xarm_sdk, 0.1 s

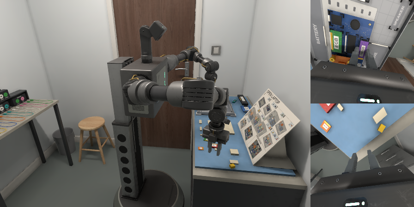R 454 -259 904, 0 0 -100, 93 -36 0, 31. L 409 459 862, 0 0 -100, -100 -10 0, 21. Base. Camera 415 -1077 1509, -27 88 -40, 96 27 -4
right.set_servo_cartesian([453.5, -258.8, 904.0, 179.8, -0.2, 68.6])
right.set_gripper_position(241)
left.set_servo_cartesian([408.8, 458.8, 862.4, 179.8, 0.2, -84.5])
left.set_gripper_position(160)
base.move(0.0, 0.0, 0.0)

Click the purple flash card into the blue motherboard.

left.set_servo_cartesian([409.6, 458.5, 858.8, 179.9, 0.2, -84.3])
left.set_gripper_position(115)
base.move(-0.1, 0.0, 0.0)
